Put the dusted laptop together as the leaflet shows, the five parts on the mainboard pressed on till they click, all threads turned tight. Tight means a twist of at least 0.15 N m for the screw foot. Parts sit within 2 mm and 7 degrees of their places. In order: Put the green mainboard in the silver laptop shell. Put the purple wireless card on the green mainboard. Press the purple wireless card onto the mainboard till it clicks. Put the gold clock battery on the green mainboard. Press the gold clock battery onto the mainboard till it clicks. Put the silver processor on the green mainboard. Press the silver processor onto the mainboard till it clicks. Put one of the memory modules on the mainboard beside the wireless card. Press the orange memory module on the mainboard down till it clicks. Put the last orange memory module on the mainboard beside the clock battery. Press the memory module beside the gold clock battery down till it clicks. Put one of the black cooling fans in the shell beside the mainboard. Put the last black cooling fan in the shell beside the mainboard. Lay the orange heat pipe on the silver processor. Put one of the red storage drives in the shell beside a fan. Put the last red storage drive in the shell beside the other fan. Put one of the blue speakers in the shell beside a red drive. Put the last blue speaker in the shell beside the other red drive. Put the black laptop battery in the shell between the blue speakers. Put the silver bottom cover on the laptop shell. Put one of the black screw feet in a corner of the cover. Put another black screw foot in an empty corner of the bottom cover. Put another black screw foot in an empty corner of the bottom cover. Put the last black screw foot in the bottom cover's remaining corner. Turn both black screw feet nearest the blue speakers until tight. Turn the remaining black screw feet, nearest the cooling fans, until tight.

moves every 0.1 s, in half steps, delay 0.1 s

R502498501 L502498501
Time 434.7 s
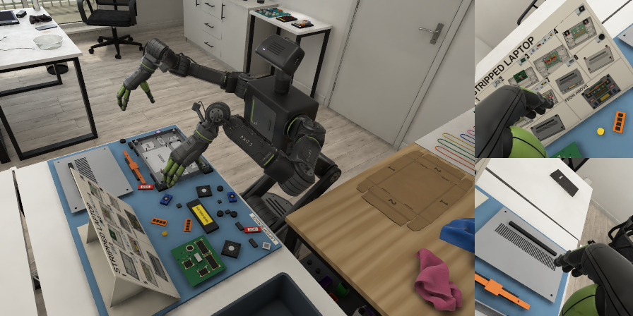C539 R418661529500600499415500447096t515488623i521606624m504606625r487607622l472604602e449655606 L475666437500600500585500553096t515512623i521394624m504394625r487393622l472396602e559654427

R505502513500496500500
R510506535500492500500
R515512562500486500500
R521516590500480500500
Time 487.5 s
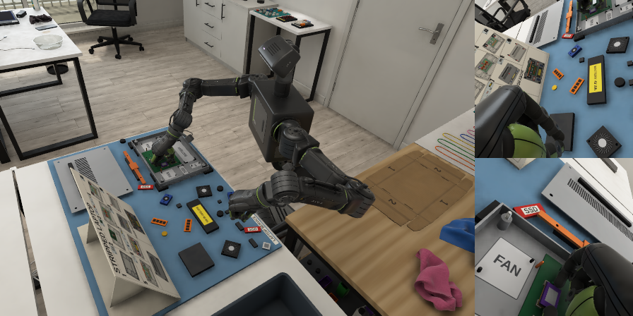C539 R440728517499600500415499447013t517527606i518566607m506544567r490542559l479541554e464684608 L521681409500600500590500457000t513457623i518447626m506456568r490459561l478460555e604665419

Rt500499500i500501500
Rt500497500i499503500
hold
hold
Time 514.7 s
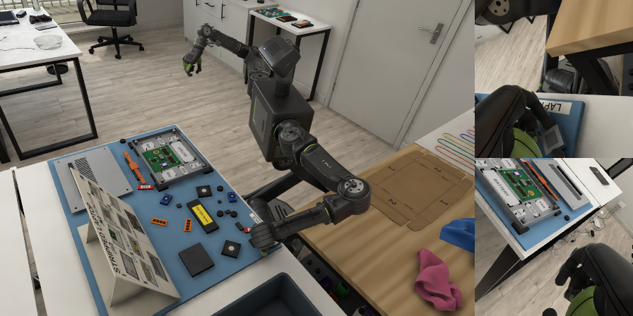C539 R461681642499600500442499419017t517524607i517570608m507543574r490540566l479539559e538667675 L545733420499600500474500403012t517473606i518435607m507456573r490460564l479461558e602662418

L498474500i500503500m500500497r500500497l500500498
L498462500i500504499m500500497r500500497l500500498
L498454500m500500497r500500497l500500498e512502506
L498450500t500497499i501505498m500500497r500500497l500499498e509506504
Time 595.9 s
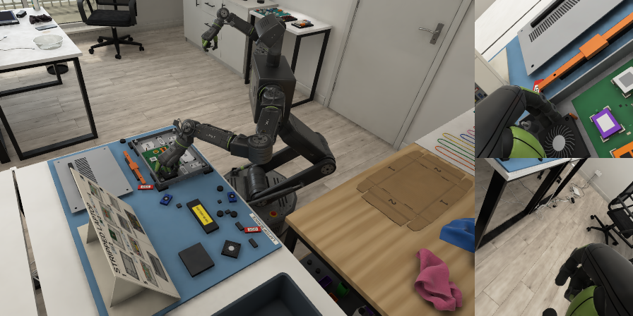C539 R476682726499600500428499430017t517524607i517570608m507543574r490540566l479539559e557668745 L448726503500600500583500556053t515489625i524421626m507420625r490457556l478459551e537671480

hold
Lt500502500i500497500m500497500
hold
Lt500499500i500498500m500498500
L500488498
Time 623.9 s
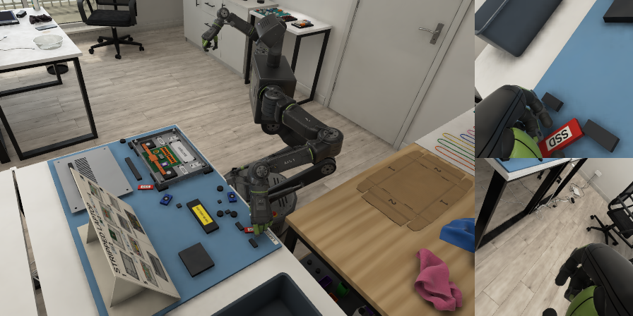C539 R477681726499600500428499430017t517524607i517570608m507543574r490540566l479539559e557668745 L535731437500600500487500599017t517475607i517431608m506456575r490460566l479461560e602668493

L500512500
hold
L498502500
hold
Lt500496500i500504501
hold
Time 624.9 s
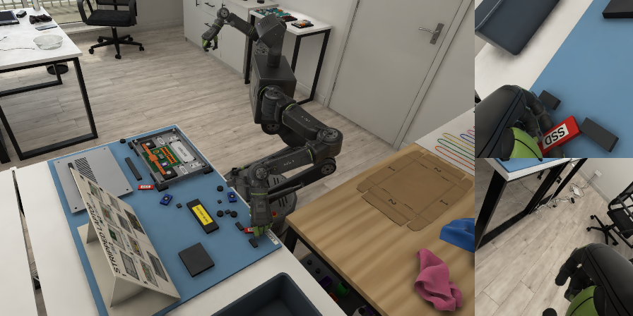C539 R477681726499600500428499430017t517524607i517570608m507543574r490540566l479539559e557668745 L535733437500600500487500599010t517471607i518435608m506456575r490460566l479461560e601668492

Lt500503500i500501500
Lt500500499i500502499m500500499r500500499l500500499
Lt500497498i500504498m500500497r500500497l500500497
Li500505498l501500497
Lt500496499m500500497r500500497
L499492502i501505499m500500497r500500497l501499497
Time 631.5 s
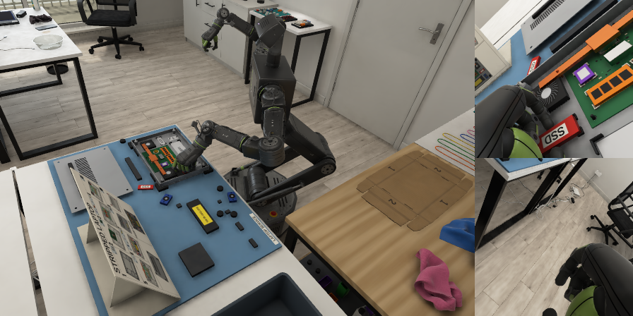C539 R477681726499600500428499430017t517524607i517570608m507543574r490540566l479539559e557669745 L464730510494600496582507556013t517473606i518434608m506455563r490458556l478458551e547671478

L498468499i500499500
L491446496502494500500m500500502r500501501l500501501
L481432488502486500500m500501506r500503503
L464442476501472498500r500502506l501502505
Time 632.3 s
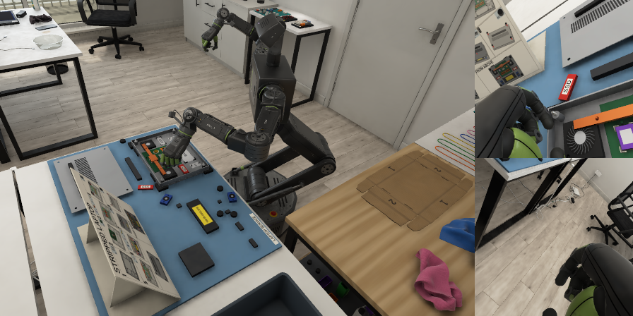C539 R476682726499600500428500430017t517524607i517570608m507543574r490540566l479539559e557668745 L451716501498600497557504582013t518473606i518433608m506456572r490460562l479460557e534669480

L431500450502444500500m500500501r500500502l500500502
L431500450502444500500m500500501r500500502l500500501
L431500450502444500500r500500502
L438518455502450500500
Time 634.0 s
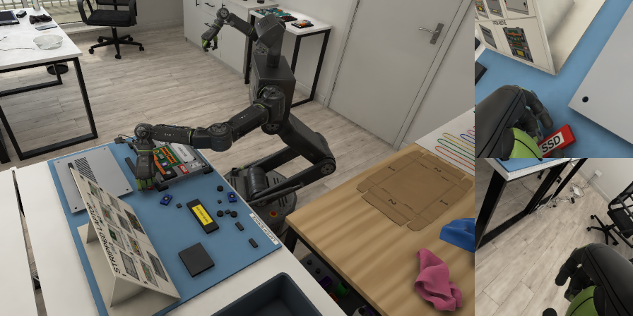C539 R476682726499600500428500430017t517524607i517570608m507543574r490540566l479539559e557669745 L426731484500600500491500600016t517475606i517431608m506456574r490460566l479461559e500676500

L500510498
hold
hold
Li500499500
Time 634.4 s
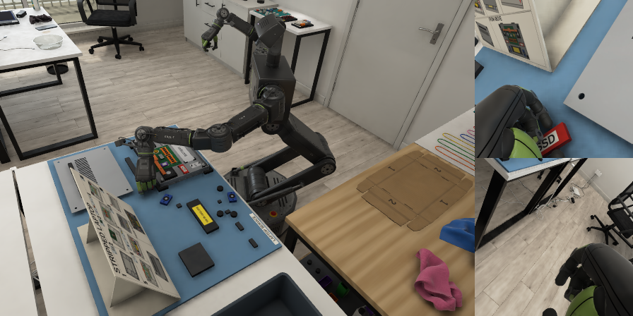C539 R476682726499600500428500430017t517524607i517570608m507543574r490540566l479539559e557669745 L426733484500600500491500600016t517475606i517431607m506456574r490460566l479461559e500677500

Lt501495500i501505500
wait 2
Li500504500
Lt500498500i500504500
Lt500502500i500501500
Lt500500499i500502499m500500499r500500499l500500499
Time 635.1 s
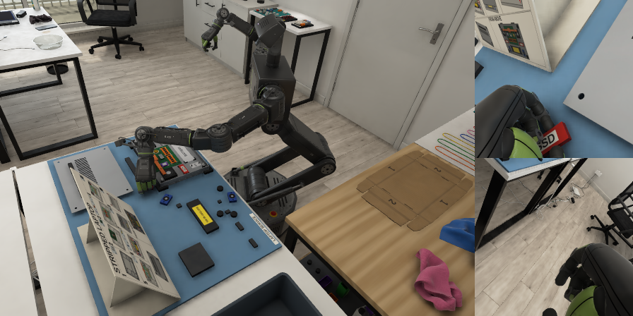C539 R476682726499600500428500430017t517524607i517570608m507543574r490540566l479539559e557669745 L426733484500600500491500600010t517471606i518436607m506456574r490460566l479461559e500677500

Lt500498498i501503498m500500497r500500497l501500497
L500500500
L502492500t500496499i500504499m500500497r500500497
L502480500m500500497r500500497l501500498
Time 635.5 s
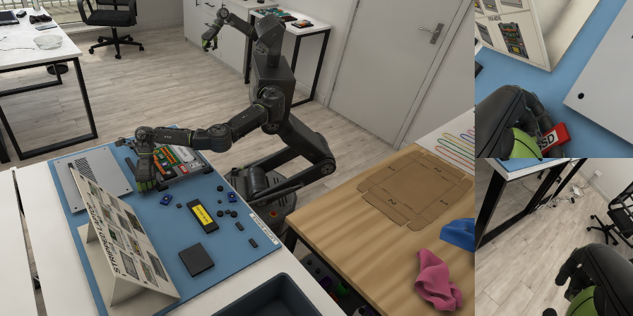C539 R476682726499600500428500430017t517524607i517570608m507543574r490540566l479539559e557669745 L426733484500600500491500600009t518470605i518437607m506456572r490460563l479461557e500677500

L500462498i500505499m500500497l500500498
L500448500i501505499m500500497r500500497l500500498
L501436504500502500500t500496499m500500497r500500497l500500498
L503432514500506500500
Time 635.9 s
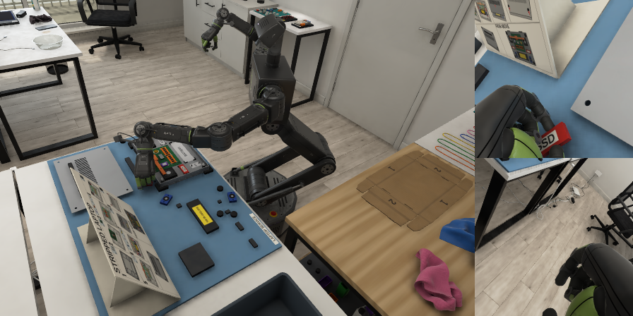C539 R476682726499600500428500430017t517524607i517570608m507543574r490540566l479539559e557669745 L426726484500600500491500600008t517470606i518437608m506456568r490460560l479461555e500674499

L503444549500520500500i501505498m500500497r500499498l500499498
L502462588498534500500e506484492
L502480615498544500500e507488494
L505492626498550500500m500499498r500499499l500499499e500496500
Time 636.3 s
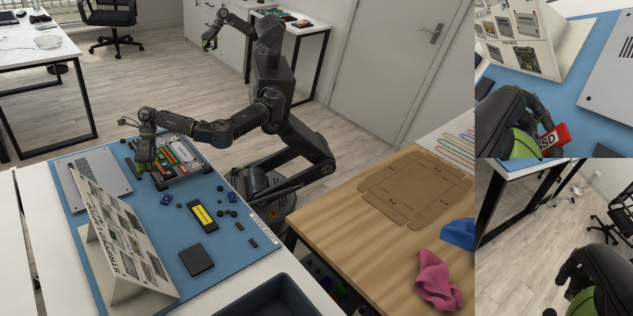C539 R476682726499600500428500430017t517524607i517570608m507543574r490540566l479539559e557669745 L426715495499600499505501600008t517470607i518437608m506456565r490460558l479460552e502670498

L506500630498552500500e490500509
L504500631498552500500
L502498631498552500500r499499499l500499499
L504500631498552500500
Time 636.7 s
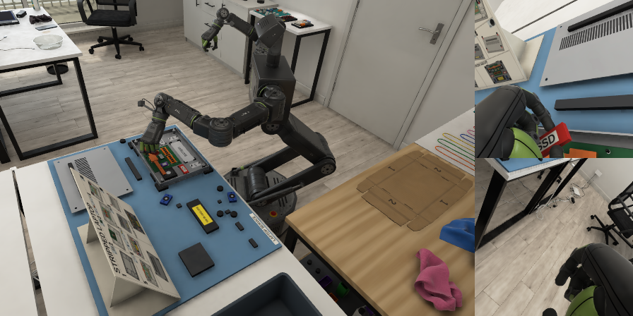C539 R476682726499600500428500430017t517524607i517570608m507543574r490540566l479539559e557669745 L427714523498600497542503591009t517470607i518437608m506455563r490459557l478459552e500669499

L504500631499552502500e472498529
L505504626499550502500e469496534
L504526604499542502500
L503552575500532500500
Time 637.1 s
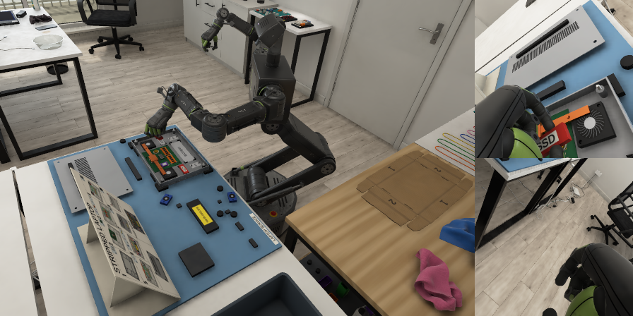C539 R476682726499600500428500430017t517524607i517570608m507543574r490540566l479539559e557669745 L429714551495600496573506568009t517470607i518437608m506455563r490458556l478458551e494669506

L501556541500518500500
L501546514
L502526500
L501508498
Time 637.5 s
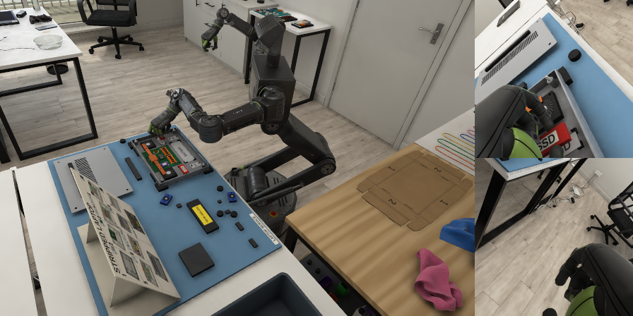C539 R476682726499600500428500430017t517524607i517570608m507543574r490540566l479539559e557669745 L429725562494600496583507555009t517470607i518437608m506455563r490458556l478458551e491675510

L500498498502500501500
hold
L501498498500500500500
hold
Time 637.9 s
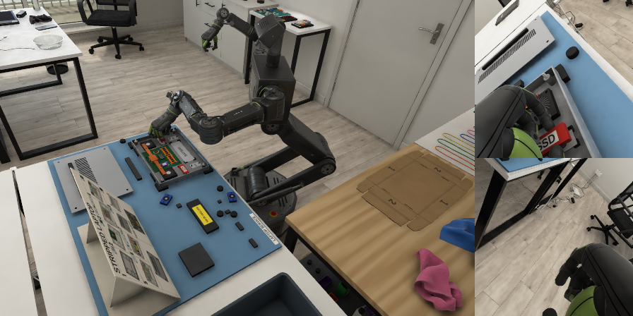C539 R476682726499600500428499430017t517524607i517570608m507543574r490540566l479539559e557669745 L429726562494600497583507556009t517470607i518437608m506455563r490458556l478458551e491676510

L501500498
L501508496
L501516496
L500512498
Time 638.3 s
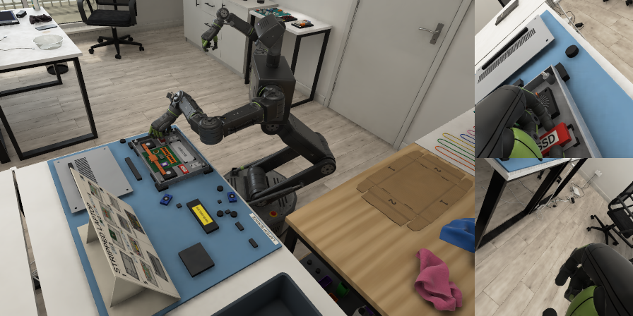C539 R476682726499600500428500430017t517524607i517570608m507543574r490540566l479539559e557669745 L429727562494600496583507555009t517470607i518437608m506455563r490458556l478458551e491676510

L500504498
hold
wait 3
L503498497
hold
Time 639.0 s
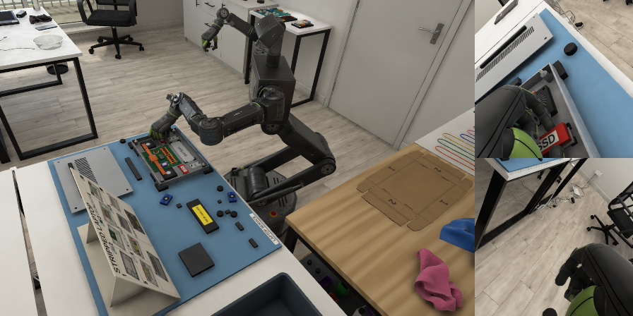C539 R476682726499600500428500430017t517524607i517570608m507543574r490540566l479539559e557669745 L429729562494600496583507555009t517470607i518437608m506455563r490458556l478458551e491677510

hold
hold
L500500500498500500500
L499504502
L500506502
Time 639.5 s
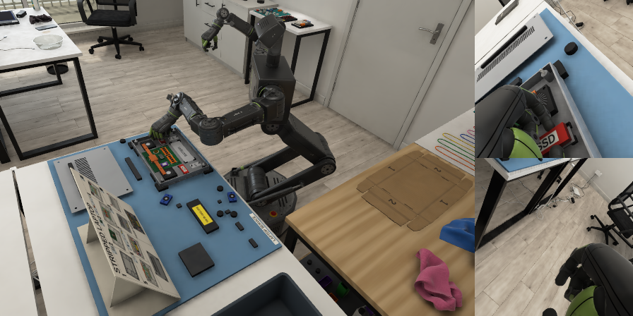C539 R476682726499600500428500430017t517524607i517570608m507543574r490540566l479539559e557669745 L429729562494600495583507555009t517470607i518437608m506455563r490458556l478458551e491677510

L502506500
hold
hold
hold
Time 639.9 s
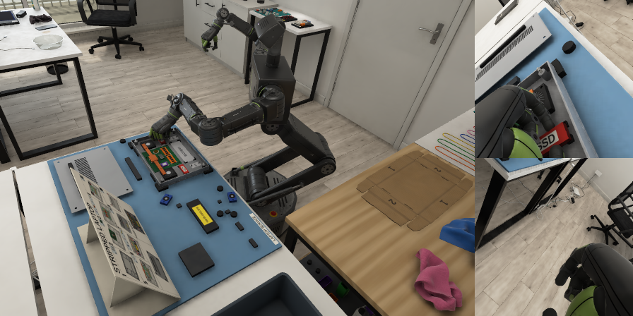C539 R476682726499600500428500430017t517524607i517570608m507543574r490540566l479539559e557669745 L429730562494600495583507555009t517470607i518437608m506455563r490458556l478458551e491678511

Lt500498499i500503499
Lt500501500i500501500
Lt500502500i500498500
Lt500503501i500497500
Lt500503500
Lt500501500
L500492498
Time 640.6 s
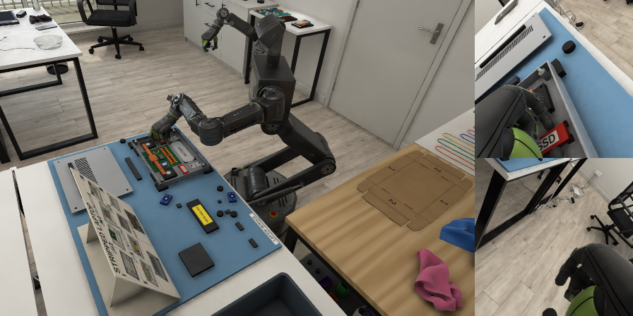C539 R476682726499600500428500430017t517524607i517570608m507543574r490540566l479539559e557669745 L429730562494600495583507555013t517473607i518434608m506455563r490458556l478458551e491678510

L500480498i500499500e498484500
L500464498m500501503r500501502l500501502
L502452500m500501507r500501504
L502454500m500502507l501502506
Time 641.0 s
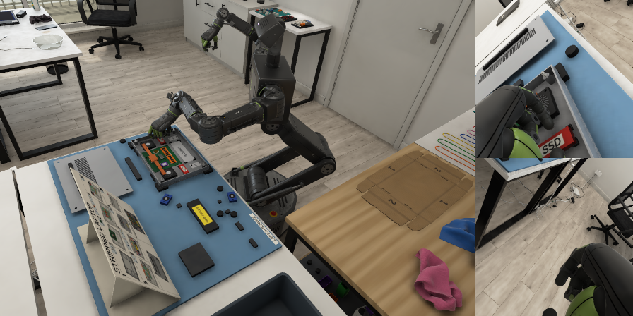C539 R476682726499600500428500430017t517524607i517570608m507543574r490540566l479539559e557669745 L429726562494600495583508555014t517473607i518433608m506456563r490458556l478458551e491675510

L501464498m500500506r500501506l501501503
L501476498m500500505l501503504
Lr500500504l501501503
Lr500500502
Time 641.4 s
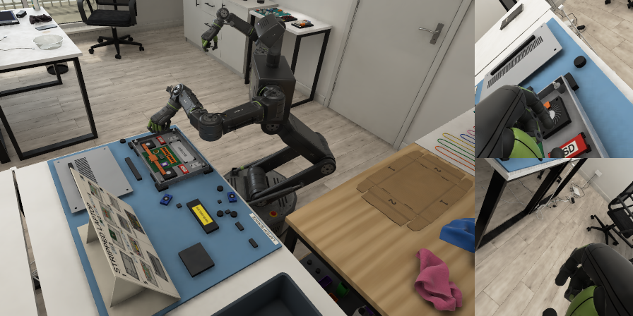C539 R476682726499600500428500430017t517524607i517570608m507543574r490540566l479539559e557669745 L429718562494600495583508555013t517473607i518433608m506457573r490460563l479461557e491672510

Lr500500502
Ll500500501
Lt500501501i499499502m500500501l500500501
Lt501506508i499491510m499499512
Lt501520517i501477517m499488533
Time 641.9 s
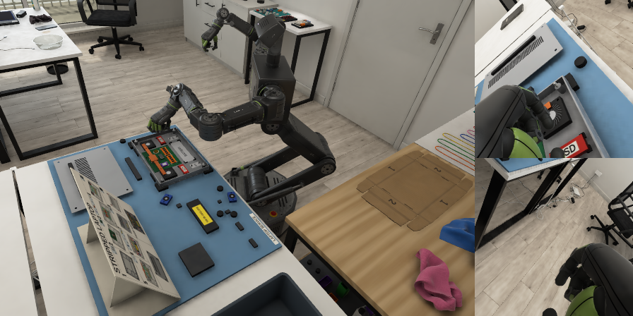C539 R476682726499600500428500430017t517524607i517570608m507543574r490540566l479539559e557669745 L429718562494600495583507555014t517473607i517432610m506457574r490460566l479461559e491672510

Lt500531515i505467513m499458547
Lt498531508i504475506m500445539
Lt498521500i503487500m501450518
Lt498510499i503494499m501471503
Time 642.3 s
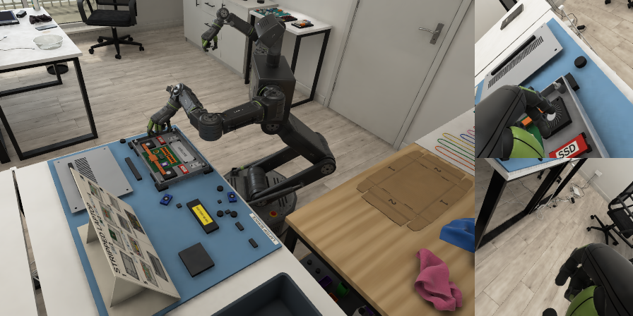C539 R476682726499600500428500430017t517524607i517570608m507543574r490540566l479539559e557669745 L429718562494600495583507555076t517502624i521400625m505422623r490460566l479461559e491672510

Lm501488499
hold
hold
L504476493t499489501i500512501m500512500
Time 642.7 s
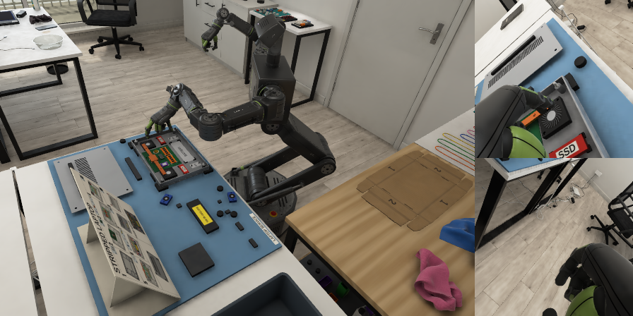C539 R476682726499600500428500430017t517524607i517570608m507543574r490540566l479539559e557669745 L429718562494600495583507555096t516512623i523395624m506394626r490460566l479461559e491672510

L510454479501500498500t499484501
L528454446501504498500t500485501i500512500m500511500e540476450
L549470411503510497500t500488500i500510500m500511500e577482418
L562484387503512497500t500487500i500511500m500512500e601494406
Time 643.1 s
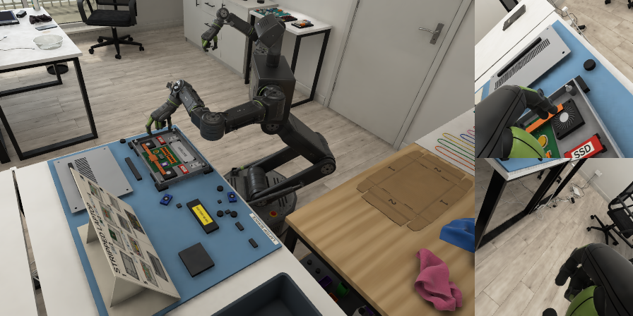C539 R476682727499600500428499430017t517524607i517570608m507543574r490540566l479539559e557668745 L432711557495600496584506555077t515498624i523407626m506405626r490460566l479461559e495668505

L566494380503512495500t500486500i500511500m500512500e617500413
L566498380503512495500t500488500i500511500m500512500e630498422
L569500381503512495500t500501500i501500500m500501500
L576500386501512496500t500497499i500502499m500503499r500500499l500500499
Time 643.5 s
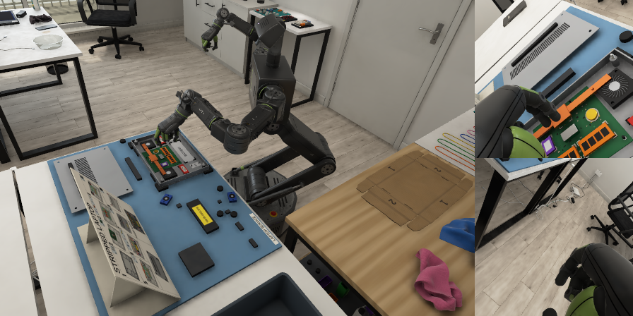C539 R476682726499600500428499430017t517524607i517570608m507543574r490540566l479539559e557669745 L447709529498600499589502546045t515482624i523422626m506421626r490460566l479461559e527668482

L584500392501512498500t500498500i500505500m500505500r500500501l500500501
L594498400501512498500i500505500m500505500
L602498408501512498500t500497500i500504500m500505500r500500501l500500501
L608500417500512498500t500497500m500501500r500500499
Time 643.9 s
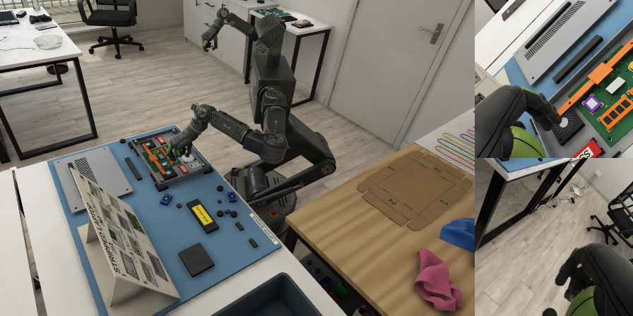C539 R476681726499600500428499430017t517524607i517570608m507543574r490540566l479539559e557669745 L463709508499600500592501538041t515481624i524425626m506425625r490460566l478461560e552668477

L613500422500512498500t500493499i500503499m500503499r500500498l501499498e653500530
L616498426500510498500t500499500i500501500m500501500r500500499l501500499e647508548
L615500430500510500500t500502500r500500501e639512560
L616502432500512500500r500500501l500500501e621510568
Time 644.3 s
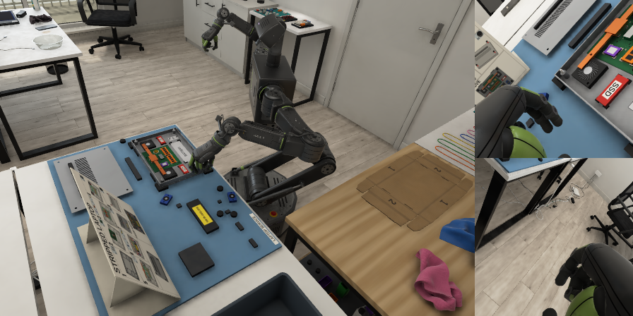C539 R477681726499600500428499430017t517524607i517570608m507543574r490540566l479539559e557668745 L487709491500600500595500530033t515476624i524428625m506427625r490460565l479461559e586668483

L612506433500512498500e600514569
L592532444500510498500
L565560460
L534564478500504498500
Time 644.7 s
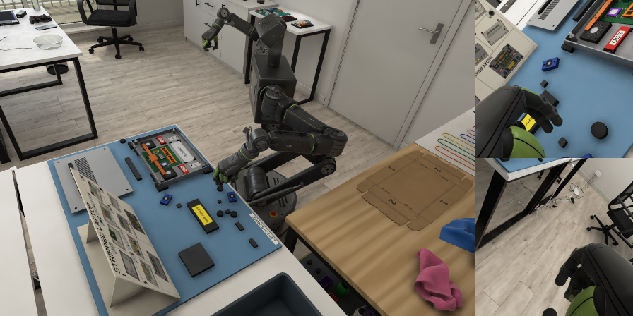C539 R477681726499600500428499430017t517524607i517570608m507543574r490540566l479539559e557668745 L511712477499600500597501523037t515479624i524427625m506427625r490460566l479461560e608671497

L512552491
L501528498
hold
L498500500
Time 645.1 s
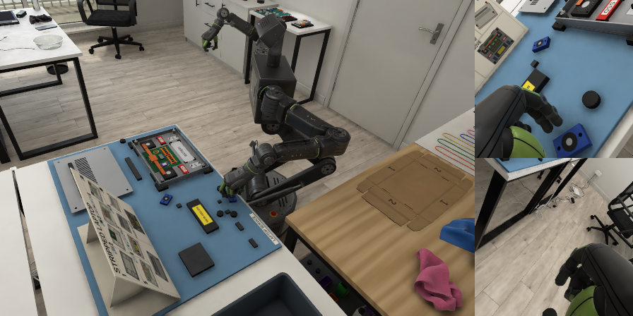C539 R476681726499600500428500430017t517524607i517570608m507543574r490540566l479539559e557668745 L515723474500600500598500521037t515480624i524427625m506427625r490460566l479461560e611672501

hold
L498502500
L498510499
L496520499
L496524499e502514501
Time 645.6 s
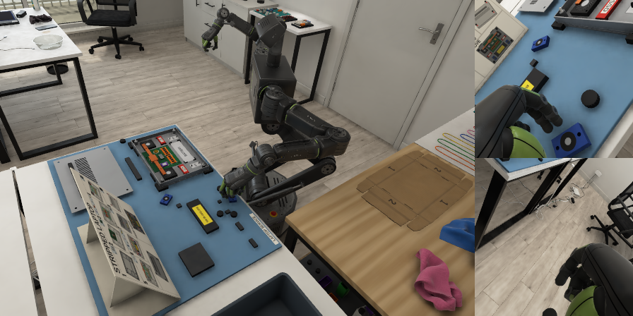C539 R477681726499600500428499430017t517524607i517570608m507543574r490540566l479539559e557668745 L515724474500600500598500521037t515480624i524427625m506427625r490460566l479461560e611672500

L498520500e500514502
L500512500e500504502
hold
hold
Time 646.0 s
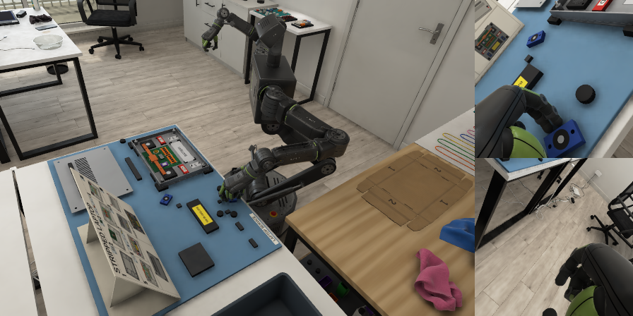C539 R477681726499600500428499430017t517524607i517570608m507543574r490540566l479539559e557668745 L515728474500600500598500521037t515480624i524427625m506427625r490460566l479461560e611674500

hold
Lt500495500i500504500m500505500
hold
Li500505500m500505500
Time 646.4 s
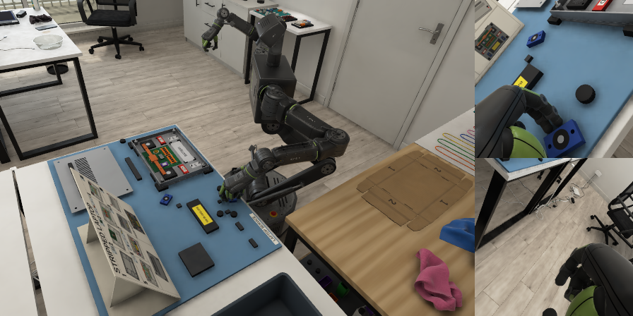C539 R477681726499600500428499430017t517524607i517570608m507543574r490540566l479539559e557668745 L515728474500600500598500521034t515477624i524428625m506429625r490460566l479461560e611674500

Lt500496500i500505500m500505500
Li500505500m500505500
Lt500501500i500506500m500500499
Lt500499500i500501500m500502499
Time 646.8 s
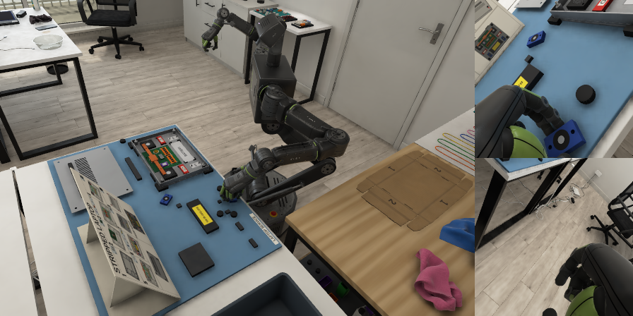C539 R477681726499600500428499430017t517524607i517570608m507543574r490540566l479539559e557668745 L515728474500600500598500521028t515475624i524432626m506433626r490460566l479461560e611674500

Lt500494499i500502499m500503499r500500499l500500499
Lt501488498i499504499m500505499r500500497l500500497
Lt501487497i499505498m500506498l501500497
L498500499r500500497
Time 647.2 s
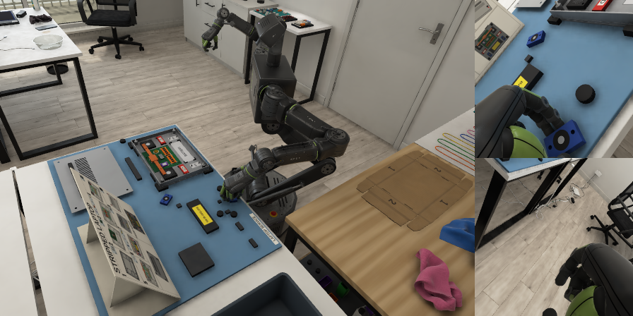C539 R477681726499600500428499430017t517524607i517570608m507543574r490540566l479539559e557668745 L515728474500600500598500521026t515474624i524433626m506433625r490460564l479461558e611674500

L498492499t501488497i499506498m500507498r500500497l501499498
L498482499l501500498
L498468500r500500497l500500498
L496452501500500502500r500500497l500500498
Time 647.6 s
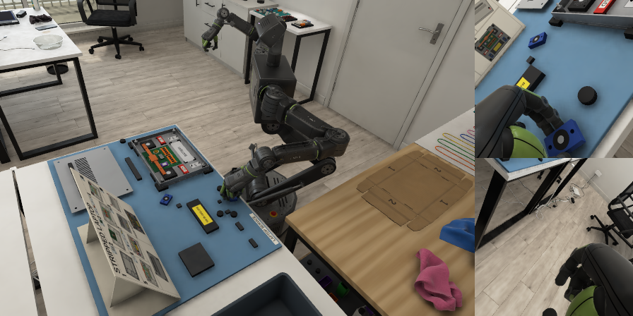C539 R477681726499600500428499430017t517524607i517570608m507543574r490540566l479539559e557668745 L515726474500600500598500521026t515474624i523433625m507434625r490460561l479460555e611674500

L495440503
L490434509500506500500r500499497l500499498e497496495
L470446530500524498500
L448464551500540498500
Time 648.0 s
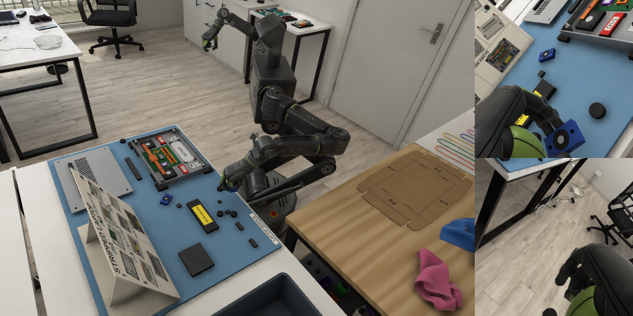C539 R477682726499600500428499430017t517524607i517570608m507543574r490540566l479539559e557668745 L514713476499600500598501517026t515474624i523433625m507434625r490460558l479460553e610672500

L433482565500550500500i500506499r500499499l500499498
L428496570502556500500
L429500572502556500500
L429500572500556500500r499498499
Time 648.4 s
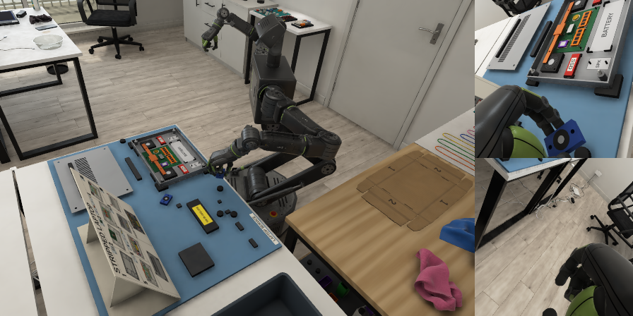C539 R476681726499600500428499430017t517524607i517570608m507543574r490540566l479539559e557669745 L500710491500600500598500479026t515474624i524433625m507434625r490459557l478459551e599671491

L429500572500556500500
L429500572500556500500
L431500574500556500500
L432502571500554500500
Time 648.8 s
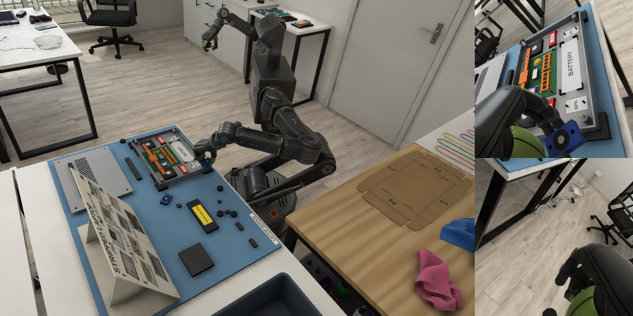C539 R477681726499600500428500430017t517524607i517570608m507543574r490540566l479539559e557669745 L485710507500600499580499440026t515474624i524433625m507434625r490457556l478458551e579669481

L440522561502548500500
L450544549502538501500
L469550528500522502500
L490542511
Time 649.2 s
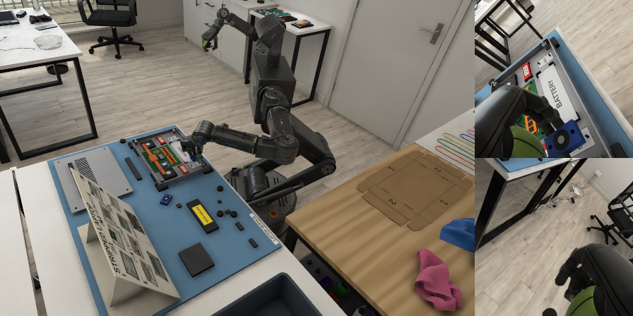C539 R476682726499600500428500430017t517524607i517570608m507543574r490540566l479539559e557669745 L473717520500600500556500417026t515474624i524433625m507434625r490457556l478458551e556668477

L500524502
L500508500
L500500498500500500500
hold
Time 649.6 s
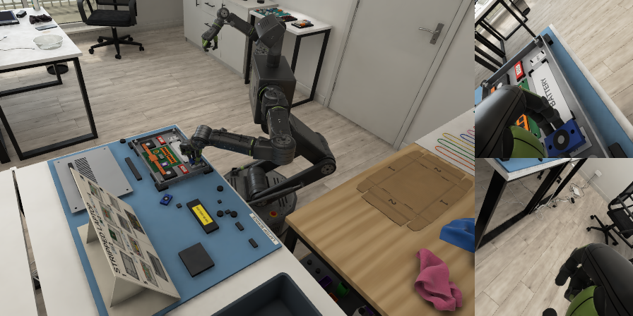C539 R477681726499600500428499430017t517524607i517570608m507543574r490540566l479539559e557669745 L473721520500600499555500417026t515474624i524433625m507434625r490457556l478458551e556669477

L498500500
L498506500502502500500
L498514500502506500500
hold
L500504498
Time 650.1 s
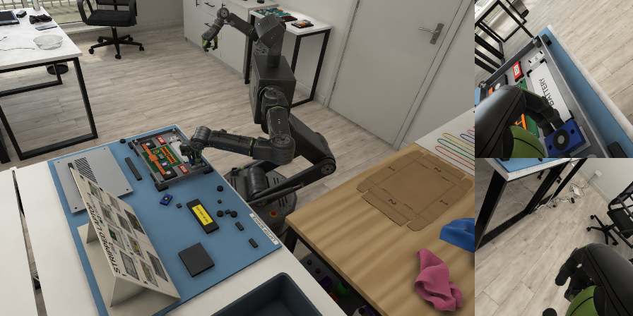C539 R477681726499600500428499430017t517524607i517570608m507543574r490540566l479539559e557669745 L473722520500600500554500416026t515474624i524433625m507434625r490457556l478458551e555669477

L500500498
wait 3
L498500500
L496500501
hold
